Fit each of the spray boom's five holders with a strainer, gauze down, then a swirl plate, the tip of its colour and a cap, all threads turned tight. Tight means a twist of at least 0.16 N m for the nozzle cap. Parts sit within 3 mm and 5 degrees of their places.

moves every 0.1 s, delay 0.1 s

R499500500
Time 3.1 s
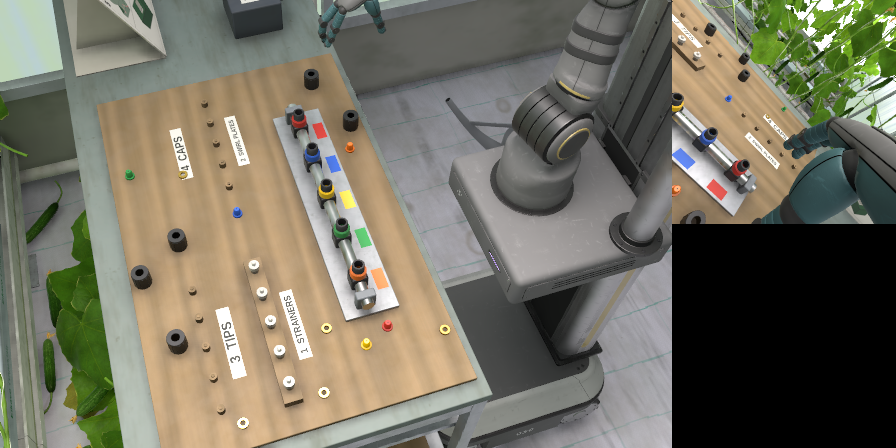C554 R507713508500600500405500469080t513490603i518589604m503590605e600662483

B502495500
B506483500
B511467500
B515457500
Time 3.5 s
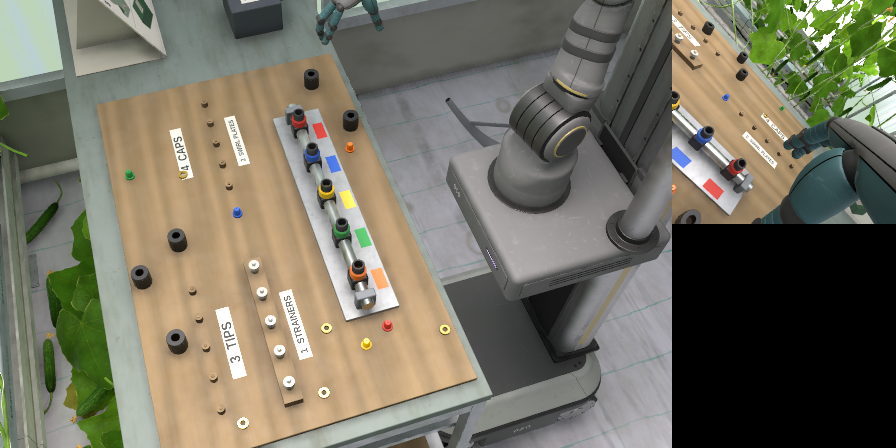C554 R504713513500600500405500469080t513490603i518589604m503590605e596662489

B515458500
B512468500
hold
hold
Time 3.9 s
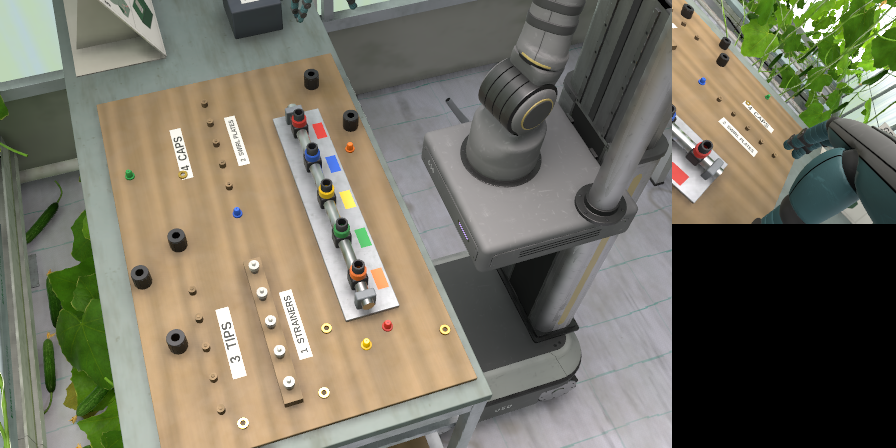C554 R494714526500600500405500469080t513490603i518589604m503590605e588662500

hold
hold
hold
hold
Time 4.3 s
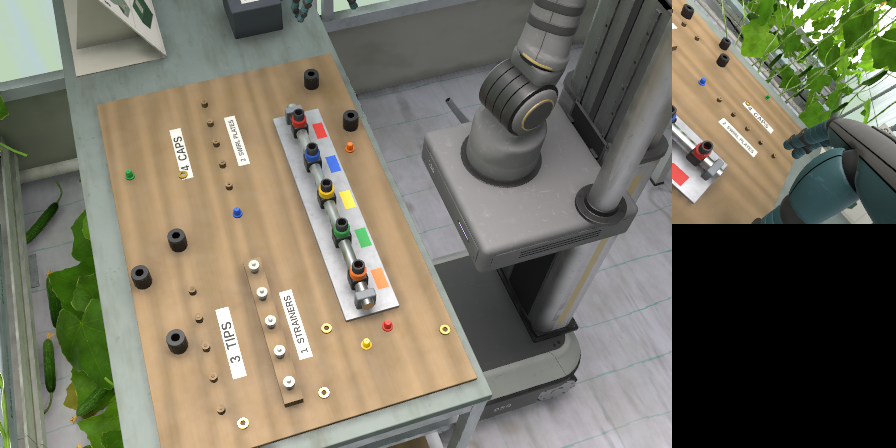C554 R495713524500600500405500469080t513490603i518589604m503590605e588662499

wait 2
R499504500e500504500
R499510500e500510500
R499514500e500514500
R499511500e500512500
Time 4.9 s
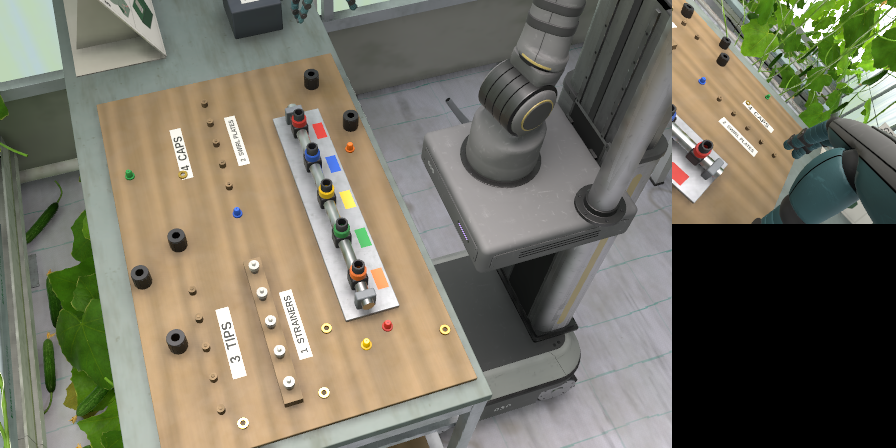C554 R495715524500600500405500469080t513490603i518589604m503590605e588664499

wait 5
Ri501500500
Rm501500500
Ri502500500m502500500
hold
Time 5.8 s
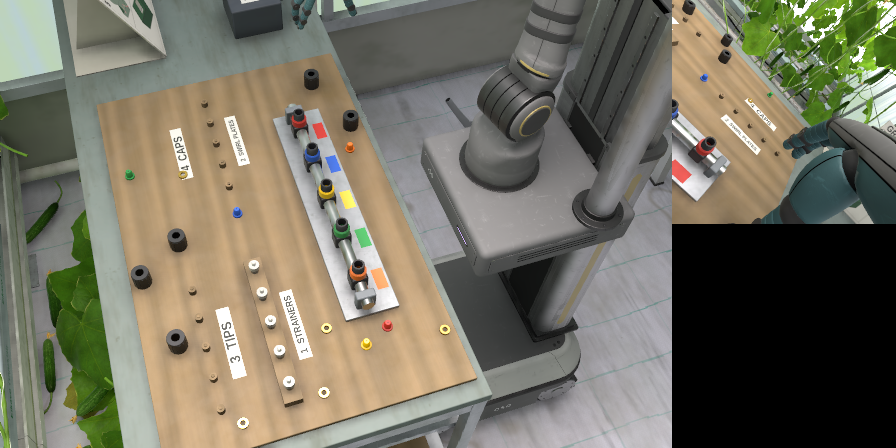C554 R495717524500600500405500469080t513490603i520589604m505590605e588666499

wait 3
R499498493t500501500i500497501m500499500
R498496485500499500500t500506501i500491501m500493500
R496496468t500511501i500486501m500488500
R494498452500497500500t500515501i500488500m500488500
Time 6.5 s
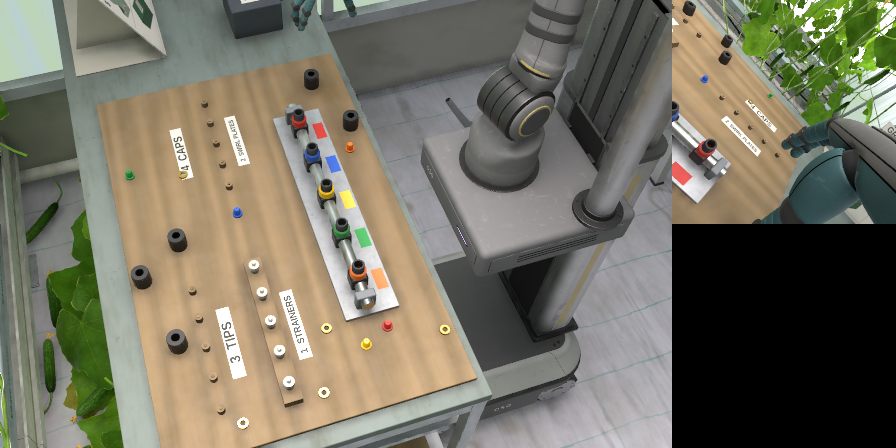C554 R495717522500600500405500469078t513493604i520583606m505586605e590666499

R493500438500497500500t500513500i500490500m500488500
R492503431500496500500t500511500i500489500m500488500
R492505428500495500500t500511500i500490500m500488500
R492508428499494500500t500506500i500496500m500495500
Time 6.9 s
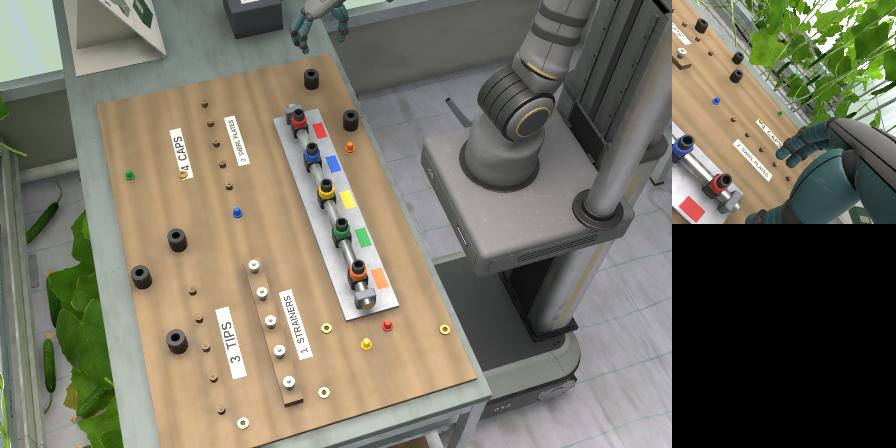C554 R493717502500600500406500465048t513508605i520568606m505570605e593666497

R492509428499494500500t500504500i500497500m500495500
R492511428499494500500t500500499m500499500
R492512428500494500500t500505499i500495499m500496499
R492513428500493500500t499500500i500499500m500499500
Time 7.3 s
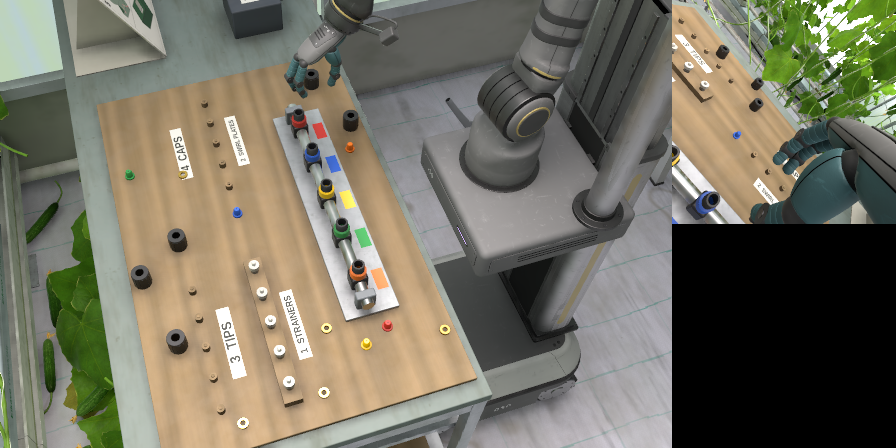C554 R491720477500600500409500459038t513513604i520564606m505565605e590665495

R492514429500493500500t500505500i500498500m500497500
R492514429499493500500t500500501i500502500m500500501
R492516429499493500500
R493517429499493500500m500501500
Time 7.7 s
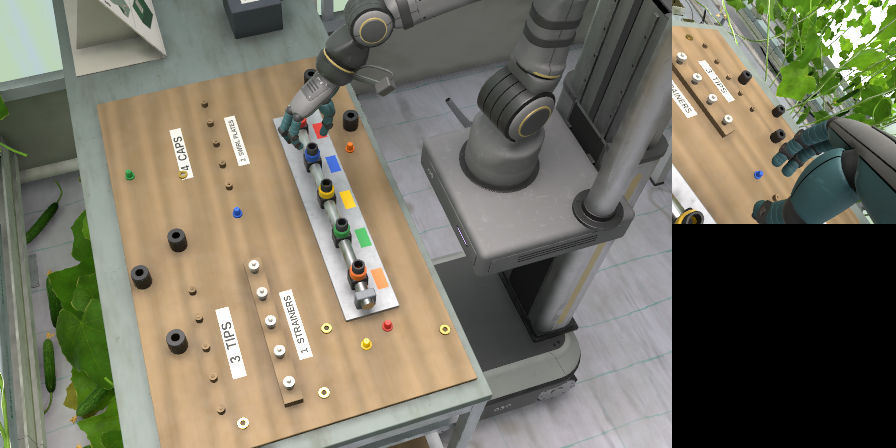C554 R488725450500600501413501451034t513516605i520563605m505563606e583663490

R493518430499493500500t500499500
R493519430499493500500
R492521431499493500500
R492522431499493501500
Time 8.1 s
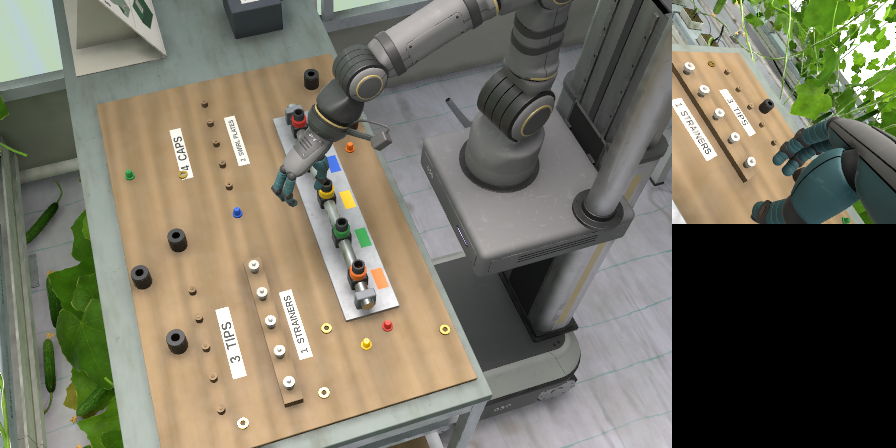C554 R487730430501600500416501445036t513515605i520564605m505564605e572663481

R492524432499493501500
R493525433499493501500
R493527433500494500500
R492529435500494500500
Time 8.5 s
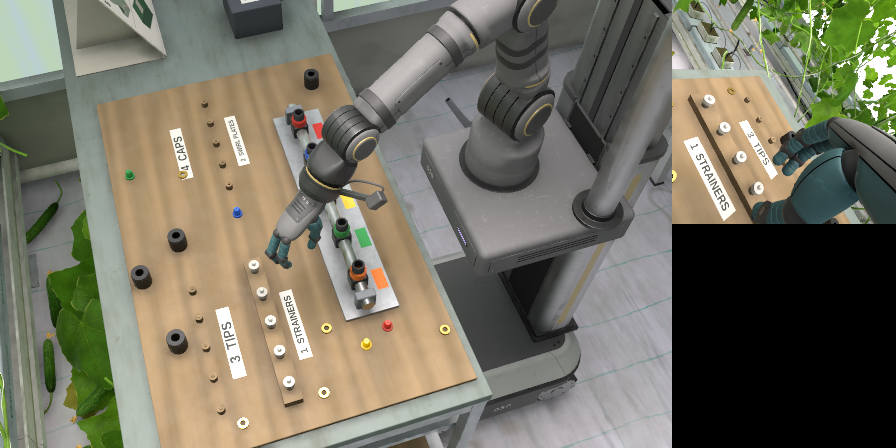C554 R485739407500600500421500439036t512515605i520564605m505564605e560666470

R492532436500495500500
R492534438499495500500
R493535443499496501500
R494534450499497501500
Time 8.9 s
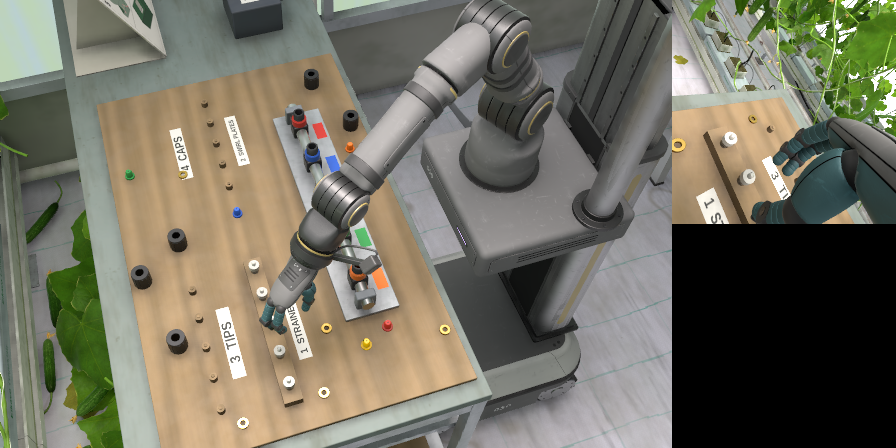C554 R483749385501600501425501434036t512515605i520564605m505564605e550675455

R495528463
R496521475500498501500
R497511487
hold
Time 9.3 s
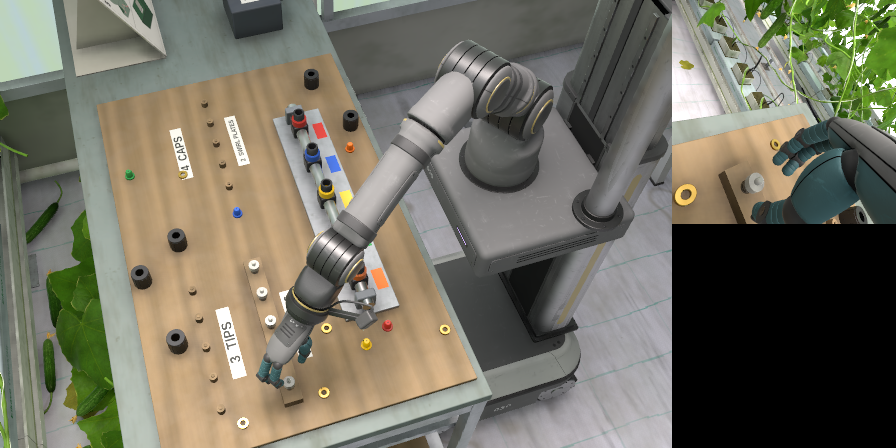C554 R482759372500600500427501432036t512515605i520564605m505564605e546682447

R498500500499500500500
R499500501
hold
hold
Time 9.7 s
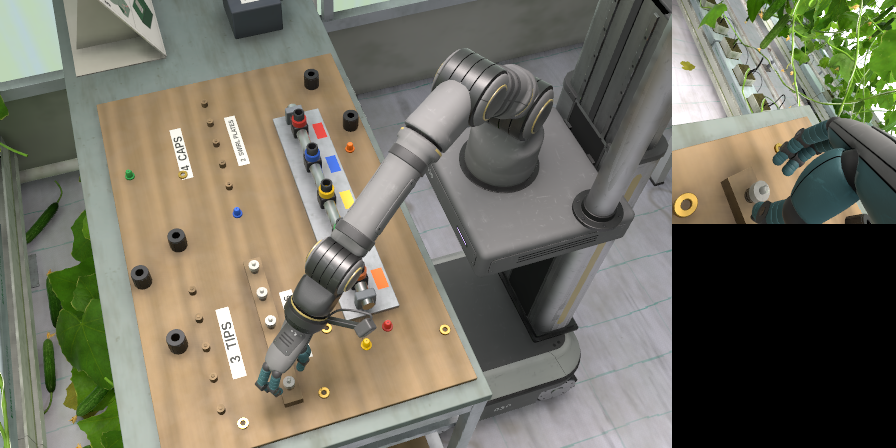C554 R482759371500600500427500432036t512515605i520564605m505564605e546683447

R500503502t500506500i500496500m500495500
R499507503
R499511503i500495500m500495500
R499511502t500505500i500496500m500495500
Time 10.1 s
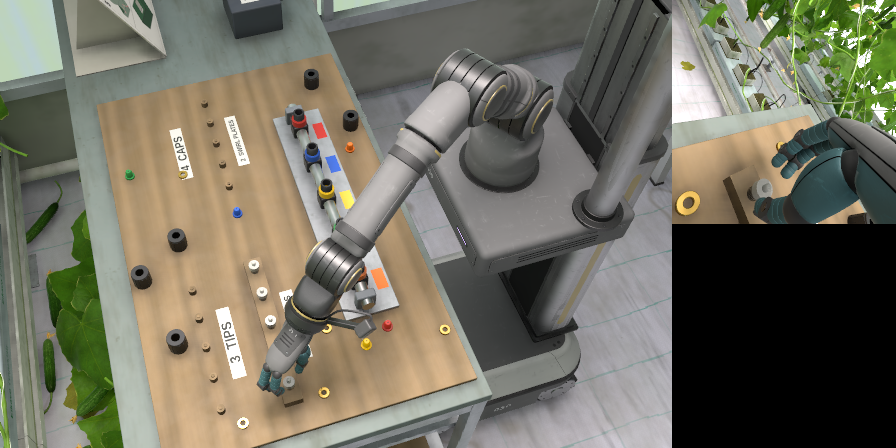C554 R482761372500600500427500432027t513520605i520560605m505559605e546683446

R500509501t500505500i500496500m500495500
R500506501t500505500i500496500m500495500
Rt500504500i500496500m500495500
Rt500505500i500496500m500495500
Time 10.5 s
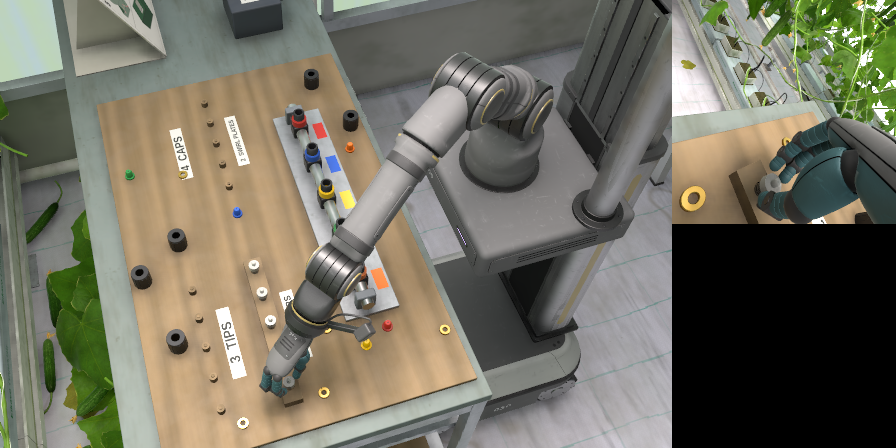C554 R482764372500600500427500432016t513525605i520555605m505553605e545684446

Rt500505500i500496500m500495500
Rt500501500i500496500m500499500
R500494501t500503499i500499500m500498499
R500488501t500507498i500499499m500497498
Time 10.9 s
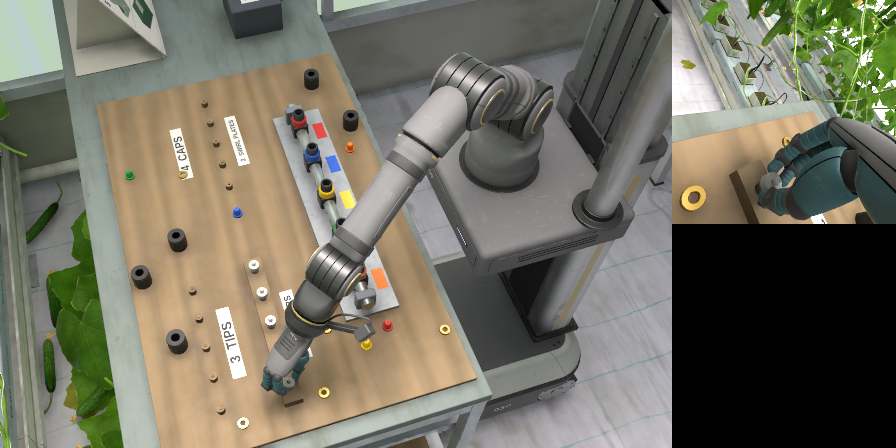C554 R482764372500600500427500432013t513526605i520552606m505551606e545684446

R501482505t501512497i499497499m500495498
R503479511t501512497m500495498
R507476526i499495499
R512473540t500509497m500494498
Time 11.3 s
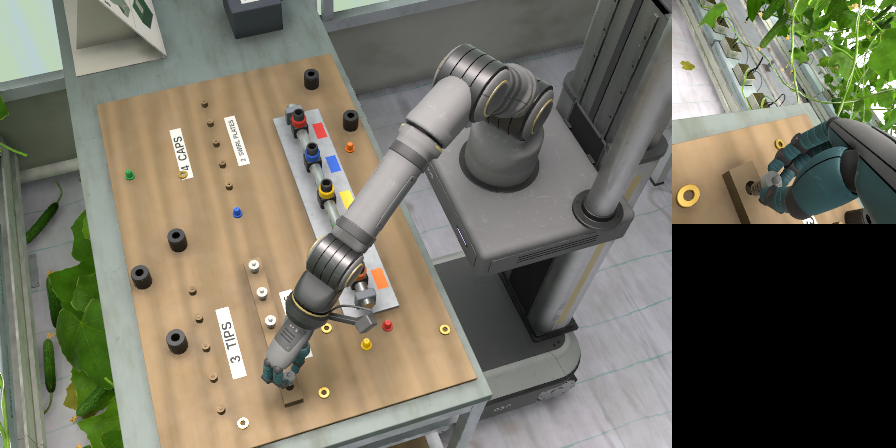C554 R483758375500600500427500432011t513529605i520553606m505551606e547680449

R516472553
R519474560
R520477564
R521479566
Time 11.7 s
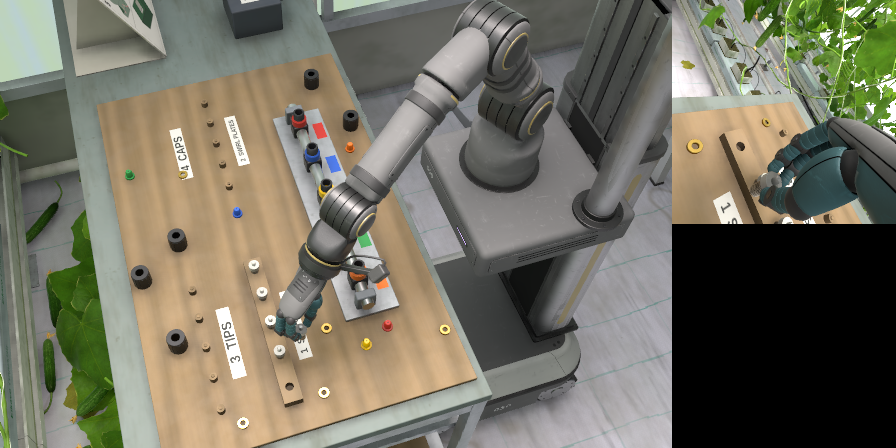C554 R488749393500600499427499432011t513528605i520552605m506550606e555669464

R520482567
R520484567
R521488567
R521491567
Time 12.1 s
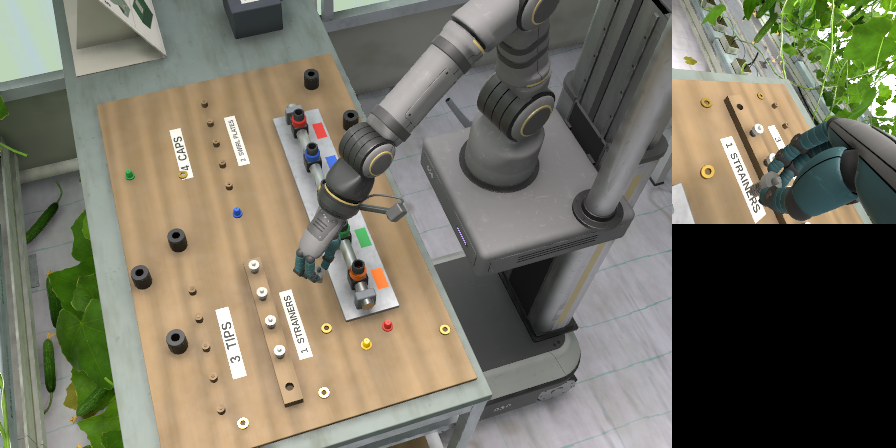C554 R495744415500600499427499432011t513528605i520552605m506550606e569663478

R520496565
R518501559e535501528
R514504545
R509505531
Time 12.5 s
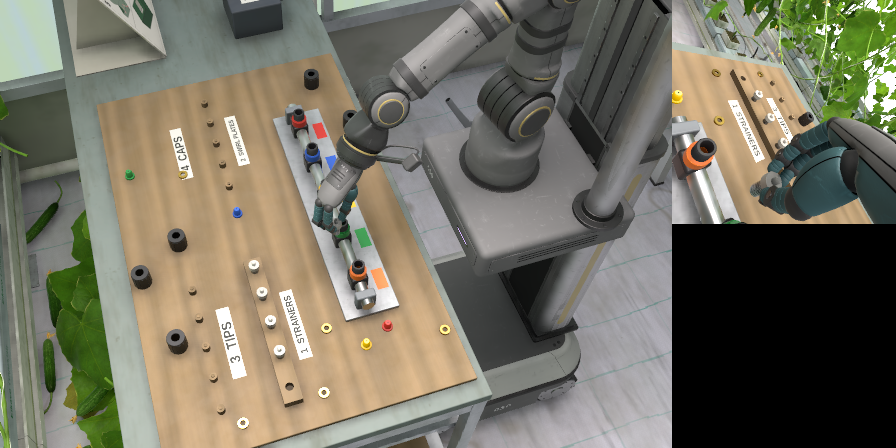C554 R501743435500600499427499432011t513528605i520552605m506550606e581663488

R504504517
hold
hold
hold
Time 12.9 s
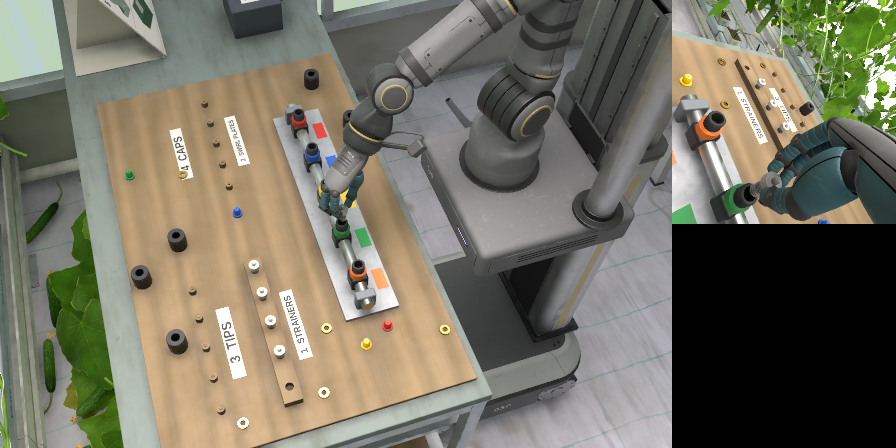C554 R502744440500600500427500432011t513528605i520552605m506550606e583663490

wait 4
R498500500
hold
hold
hold
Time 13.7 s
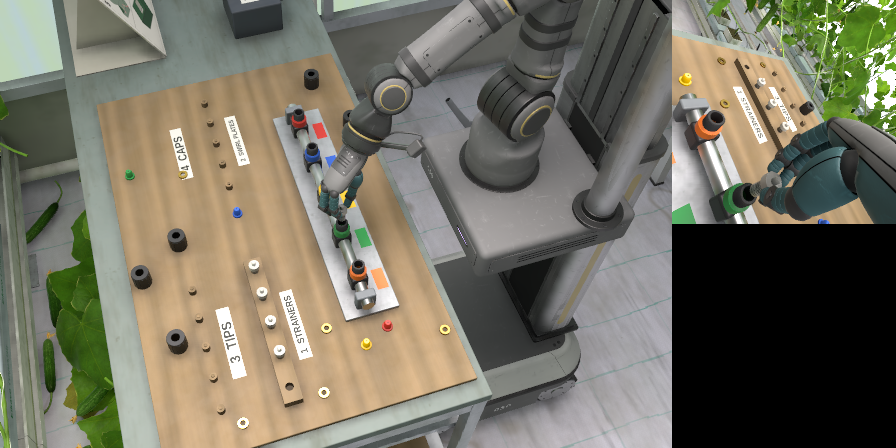C554 R502744439500600500427500432011t513528605i520552605m506550606e583663489

hold
R500503501500500501500
R500507502499500501500
R500510502
R499512501
R499513500
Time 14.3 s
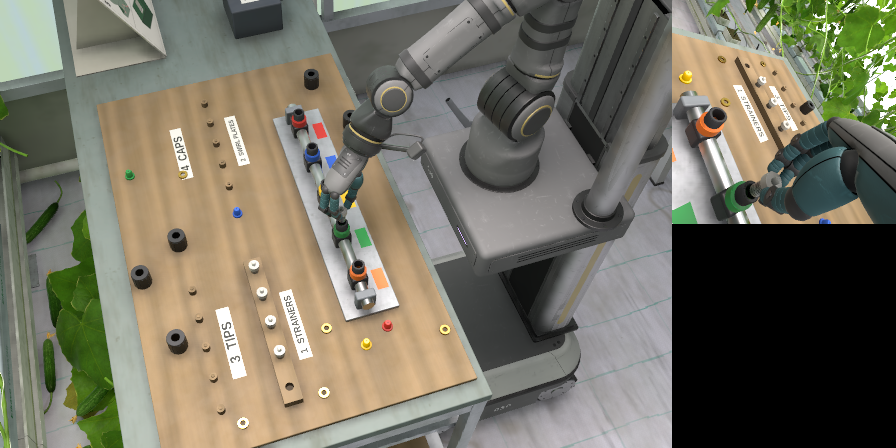C554 R502746440499600499427499432011t513528605i520552605m506550606e582663490

R499513500
R499511500
R499510501
R499507500
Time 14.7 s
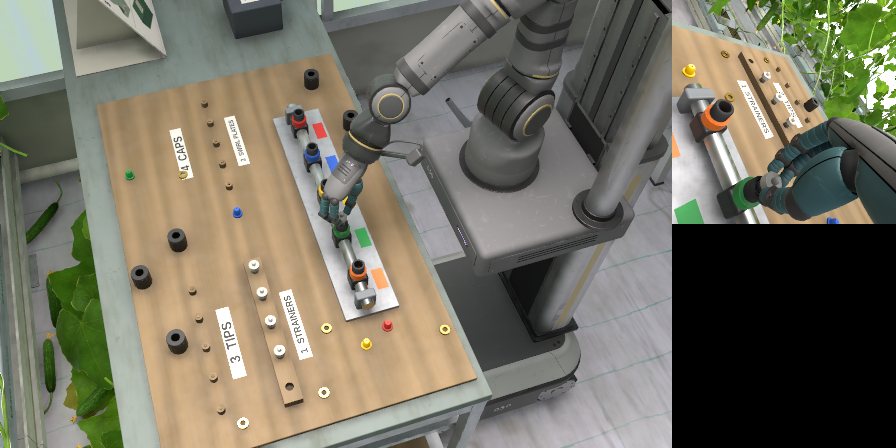C554 R502750440499600499427499432011t513528605i520552605m506550606e579663489

R499505500
R500503500
hold
hold
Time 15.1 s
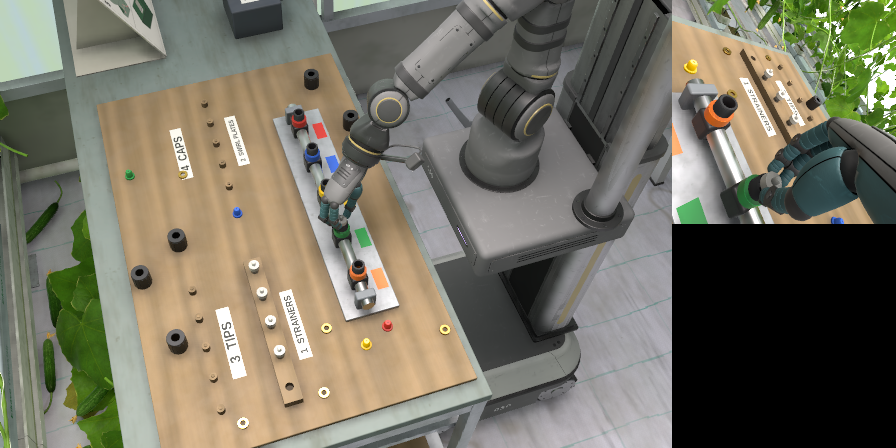C554 R502752440499600499427499432011t513528605i520552605m506550606e579663488

hold
Rt500505499i500498499m500498499
R499500500500501500500t500501500i500500501m500500501
R499499500t500499500i500501500m500501500
R499498500t500499500i500502500m500502500
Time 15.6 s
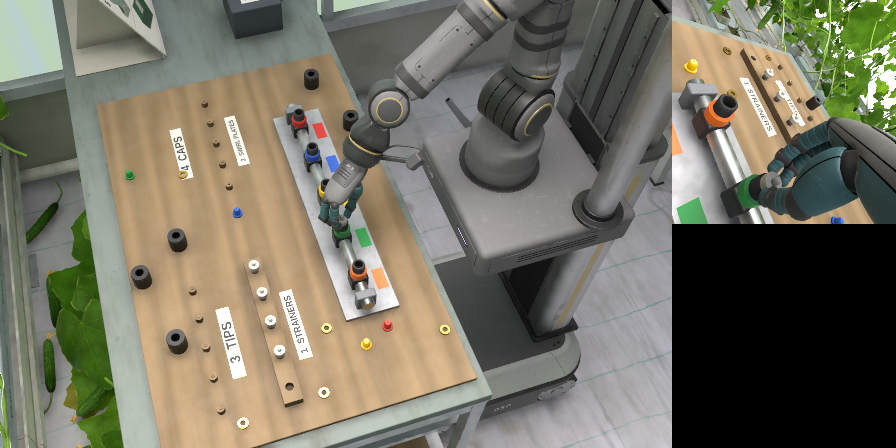C554 R502752440499600499426498432012t513526605i520553606m506550606e579663488

R499494500t500498500i500503500m500503500
R499488500t500497500i500503500m500503500
R498481499t500492500i500508500m500509500
R496477496t500490499i500509499m500511499
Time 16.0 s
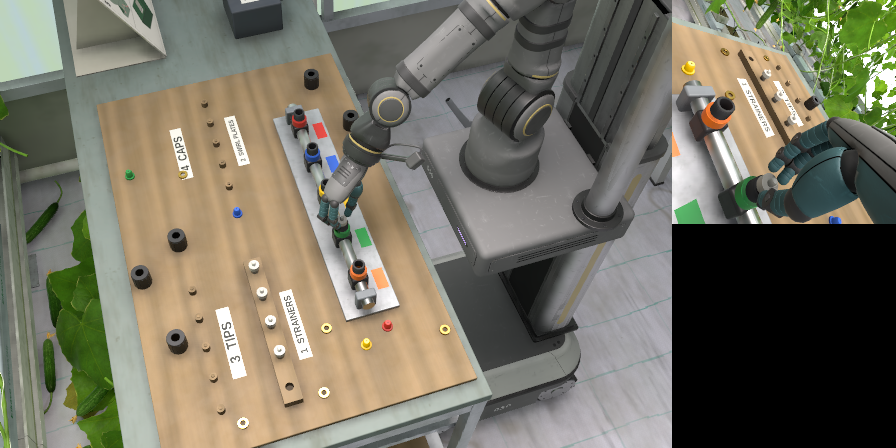C554 R502749439499600499426498433021t513523605i520557606m506555606e581663489

R490479487500501500500i500507499
R482484476i500503500
R473493463500502500500m500501500
R466501453500503499500
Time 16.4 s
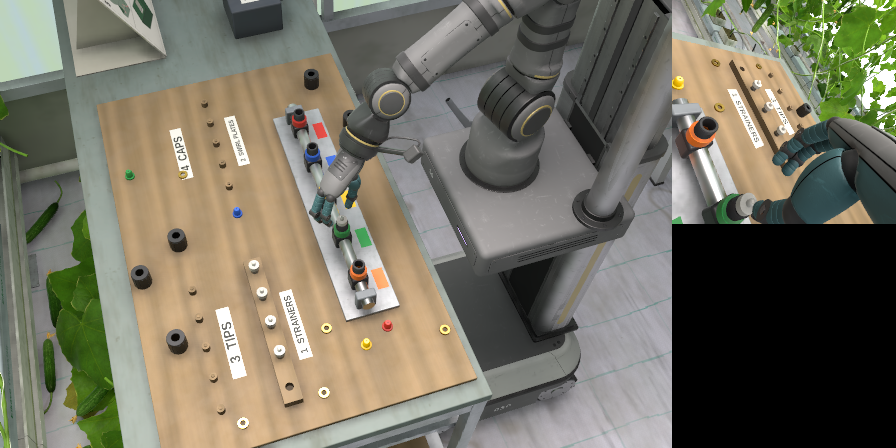C554 R498743435499600499426498433036t513515604i520564605m506564605e578662486

R462509447
R461514445500503500500
R462520446500503500500
R463525448500503501500
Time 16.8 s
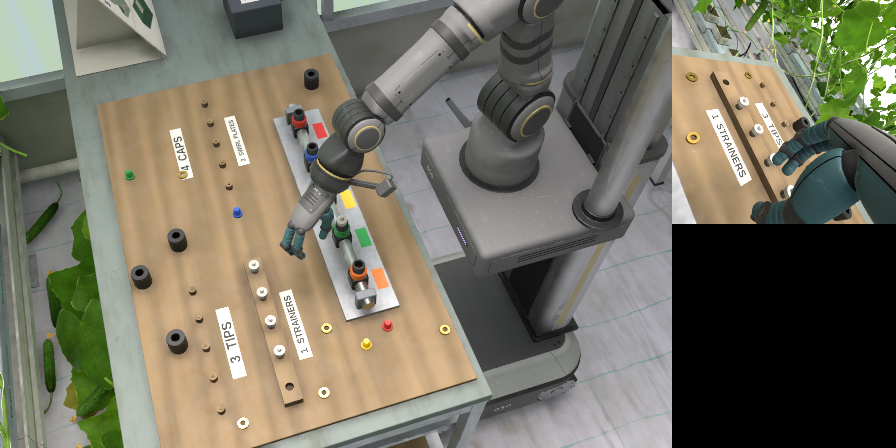C554 R485747415500600500423500436036t513515604i520564606m506563605e561665473

R466529453500503501500
R470530460500502501500
R478526471
R486520481
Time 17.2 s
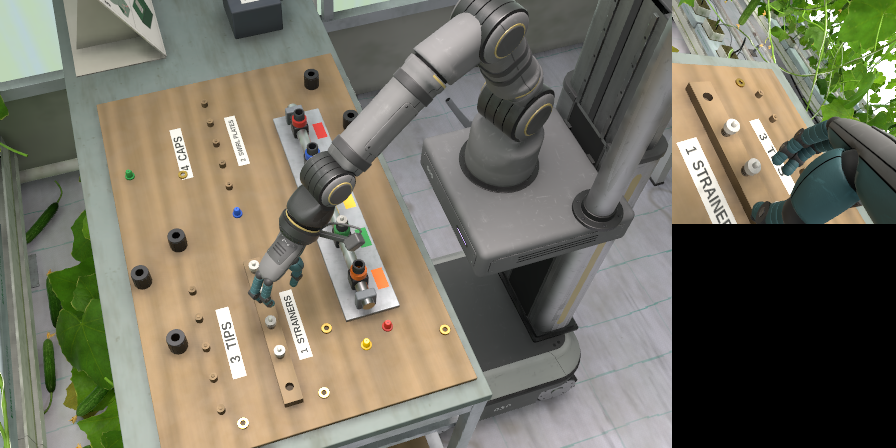C554 R476755402500600501421500438036t513515604i520564606m506563605e549673461

R493511491
R497505497
hold
hold
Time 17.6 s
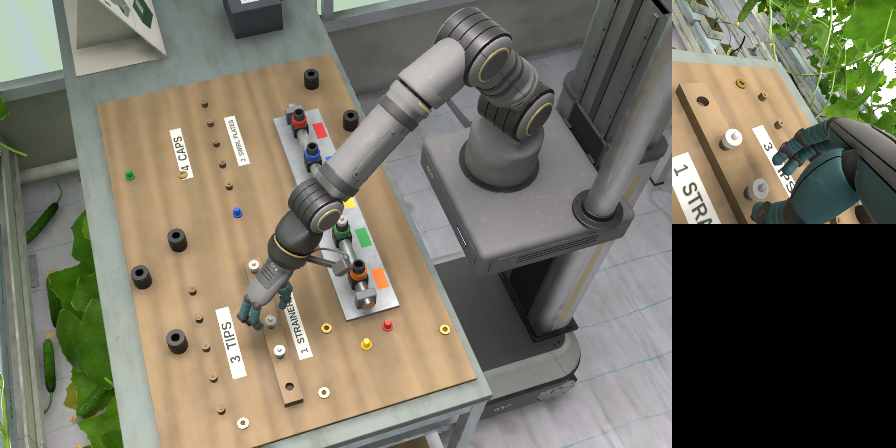C554 R473759398500600500421500438036t513515604i520564606m506563605e547675458

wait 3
R500499501
hold
hold
R500504501500501499500t500505500i500494500m500495500
R500508500
R500511500i500494500
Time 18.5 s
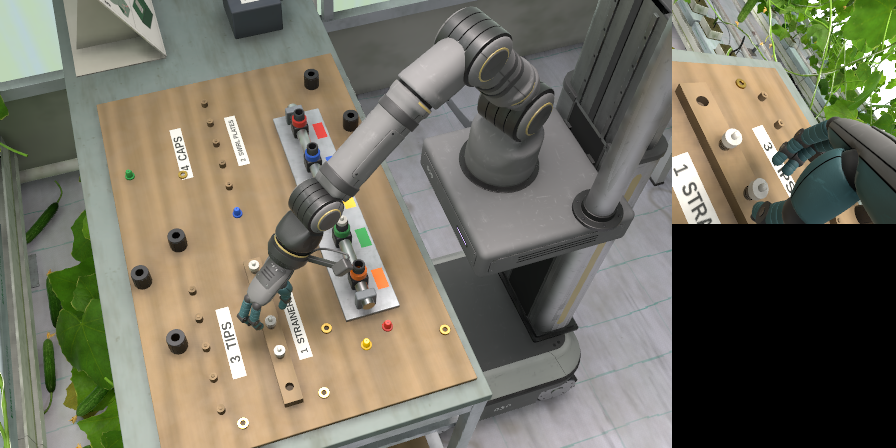C554 R474760398500600500421500439029t513518604i520560606m506560605e547675458

R500511500t500504500i500494500m500495500
R500509501t500503500i500494500
R499507501t500503500i500494500m500495500
R499504501t500503500i500494499m500495500
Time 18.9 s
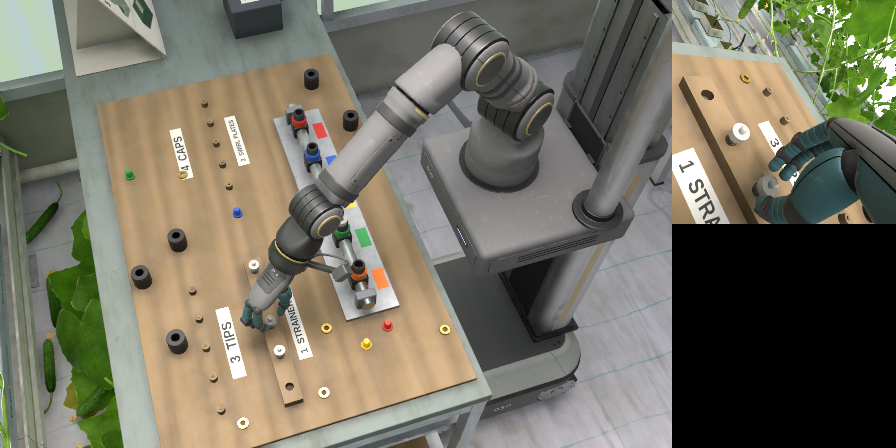C554 R474763398500600500421500439021t513521604i520554606m506556605e546676457

Rt500504500i500494499m500495500
Ri500494500m500495500
R500499501t500504500m500495500
R500494501t500499500i500501500m500495500
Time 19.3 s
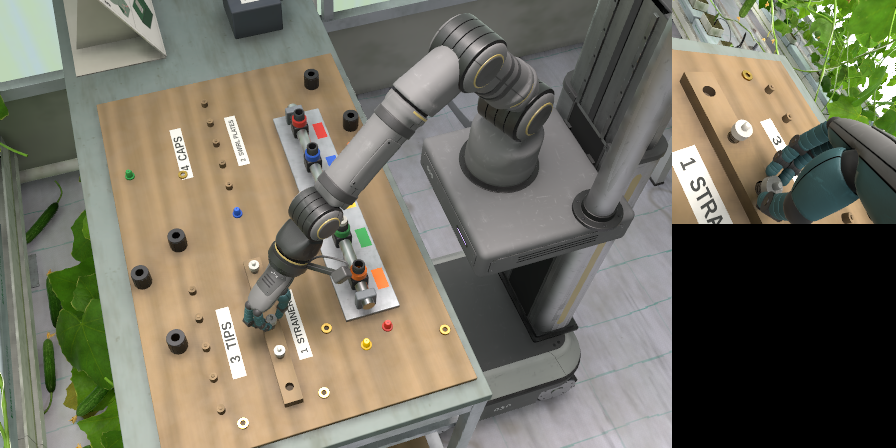C554 R473764398500600500421500439013t513523604i521548606m506550605e545676457

R500487502t500504499i499498499m500499499
R501479505t500509498i499496498m499498498
R502474511t500507498i499497499m499500499
R505471527t500507498m500498499
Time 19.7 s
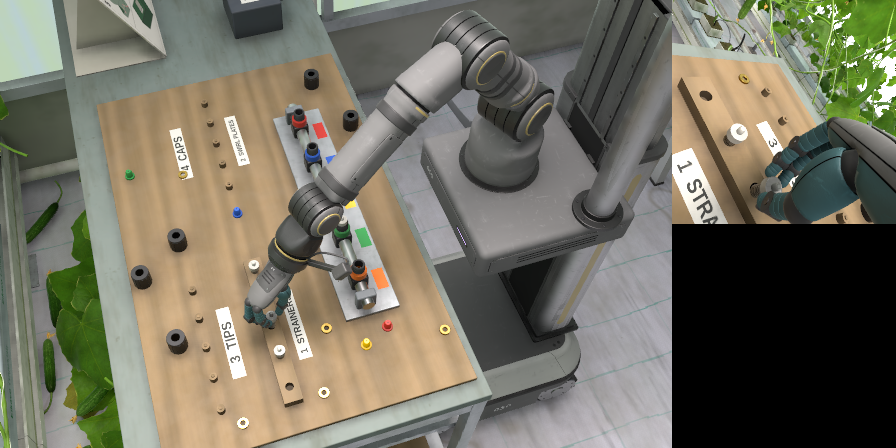C554 R474760399500600500421500439012t513524604i520548605m505550605e548674459

R508470542i499497499
R511472556t501506499
R513475564m500497499
R513480568t501507498i499496498m499496498
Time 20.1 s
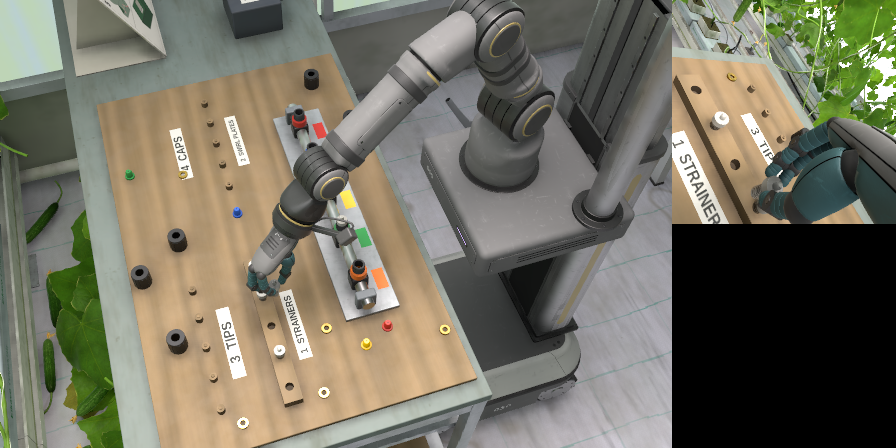C554 R476750412500600500421500439012t513525604i520548605m506550605e555667471

R513483569t501508498
R514486570t501509497i499495498
R514488570t501509498
R514490571
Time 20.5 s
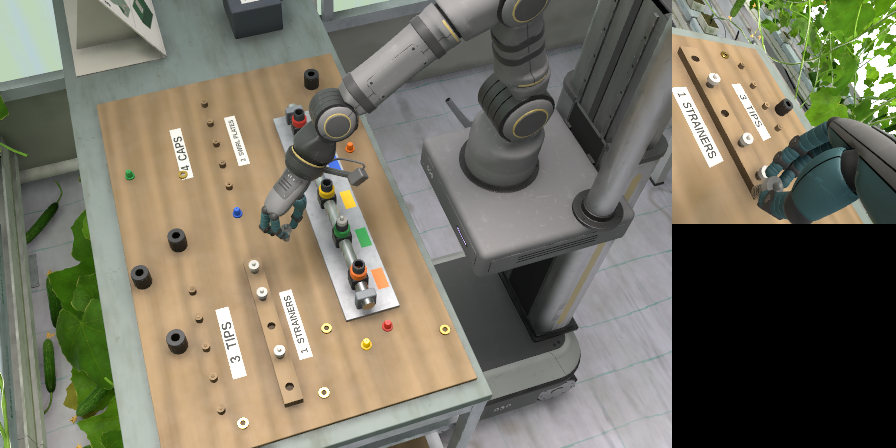C554 R481744438500600500421500439011t513525604i520548605m505550605e566663480

R513492571
R514494571
R514497571
R513501567
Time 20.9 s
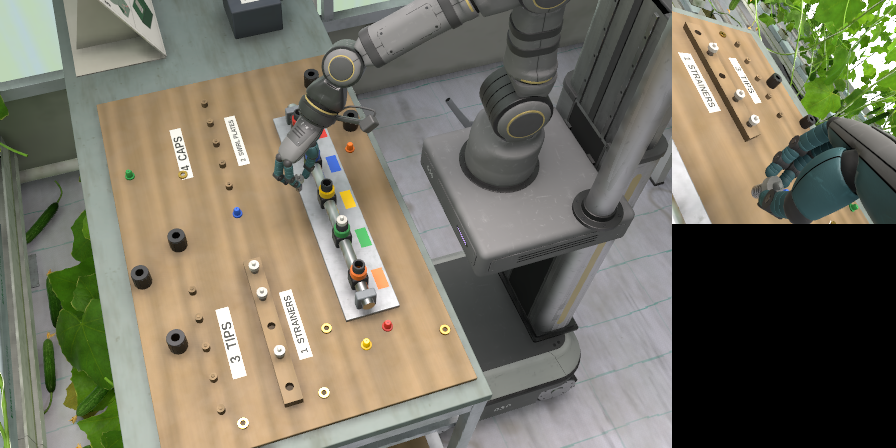C554 R486742462500600500421500439011t513525604i520548605m505550605e575662484

R511504561
R508506547
R506506533t500507498i499496499
R503504518t500505498i499497499m500498499
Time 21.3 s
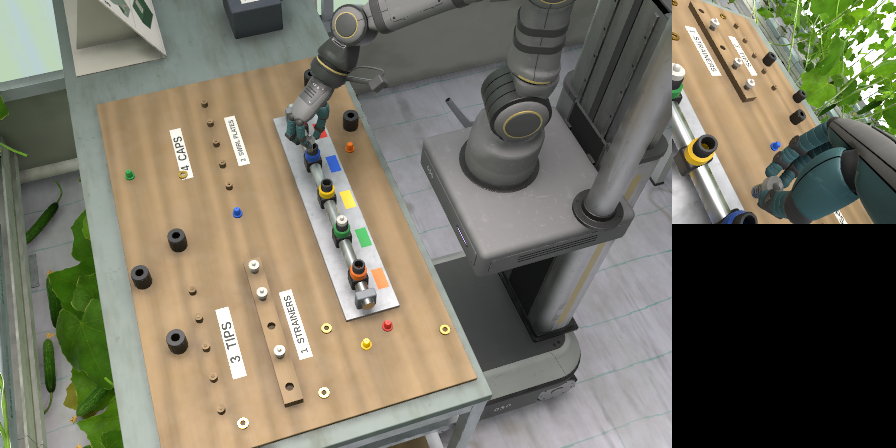C554 R488743478500600500421500439011t513525604i520548605m505550605e577662486

R501502508
Rt500506499
hold
hold
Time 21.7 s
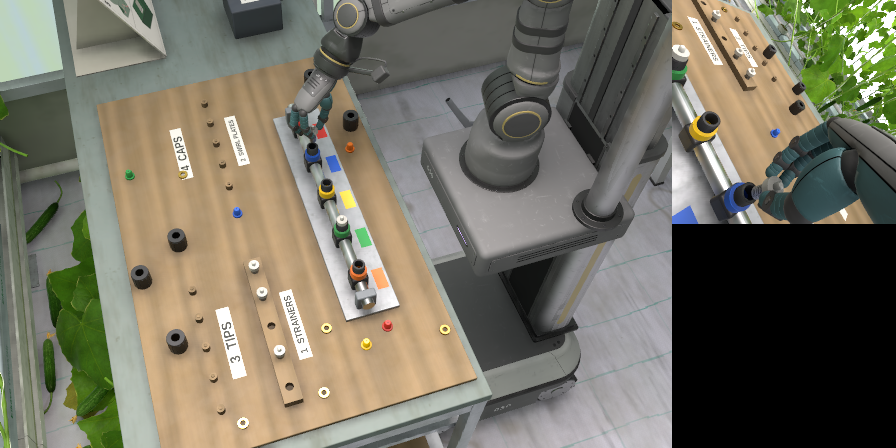C554 R489744481500600500421500439011t512525604i520548605m505550605e577662486

hold
hold
R499500499
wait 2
R498505498503500498500
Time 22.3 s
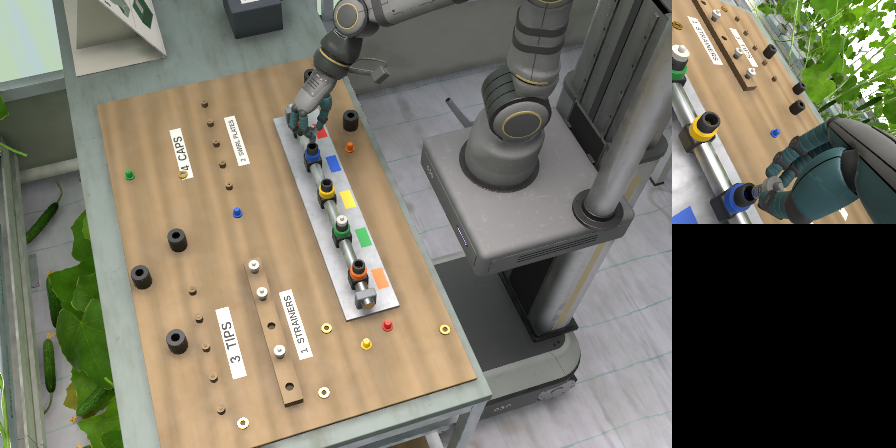C554 R489744481500600500421500439011t512525604i520548605m505550605e577662486

R497509496505499496500
R497512496505499496500
R498512498
R499512500
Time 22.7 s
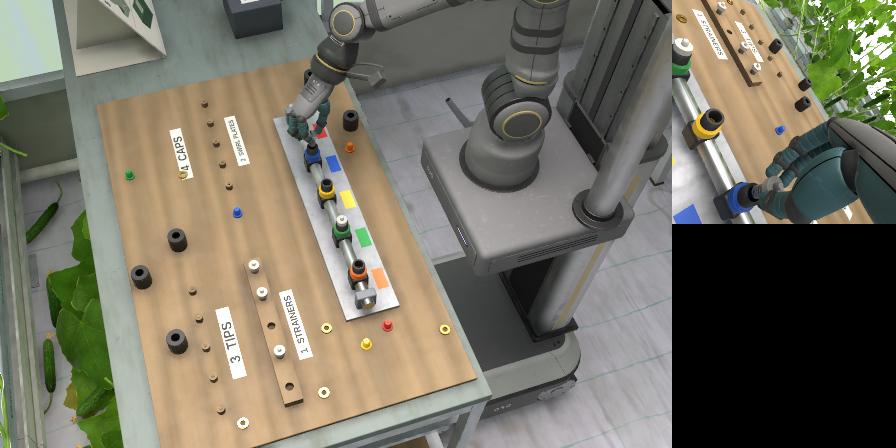C554 R489747480504600505422506438011t512525604i520548605m505550605e574663485

R499513500
R499512500
R500511500
R500507500
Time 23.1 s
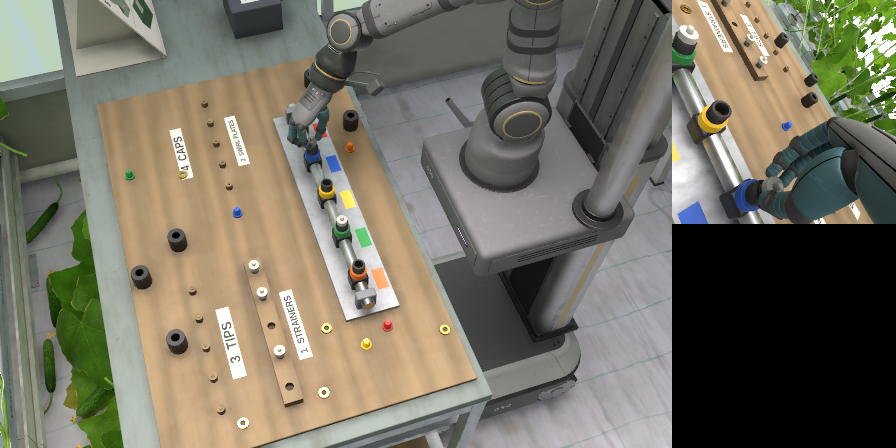C554 R488751480504600505422506438011t512525604i520548605m505550605e571663485

R499505500
hold
hold
hold
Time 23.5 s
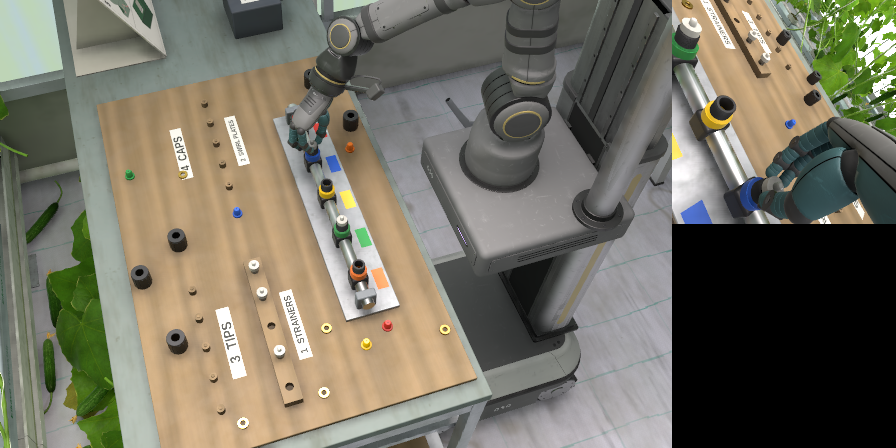C554 R488752480504600505421506438011t512525604i520548605m505550605e571663485

R500501500500501500500t501505499i500498500
Rt500502500i500499500m500499500
R499500500t500499500i500501500m500501500
R499499500t500499500m500501500
R499494500t500498500i500502500m500502500
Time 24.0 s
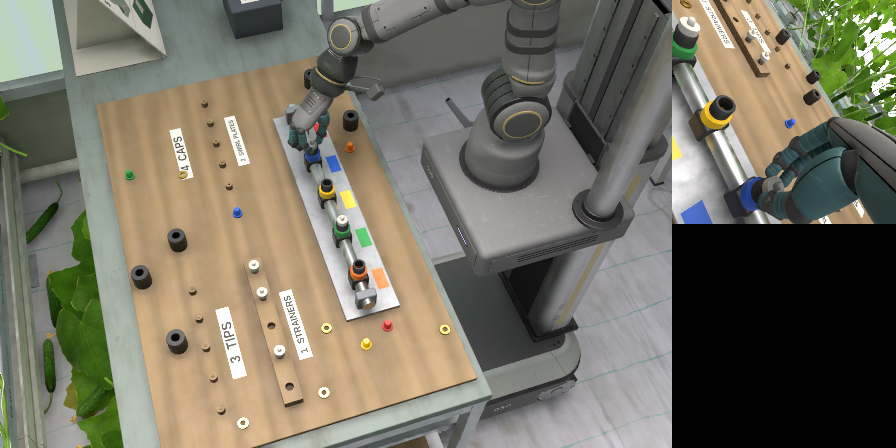C554 R489752480504600505421506439013t512523605i520548605m505551605e571663485

R500488500t500498500i500503500m500503500
R499482499500501500500t500495500i500508500m500507500
R497478495t501491500i500513500m500511500
R493479486500502500500t501494500
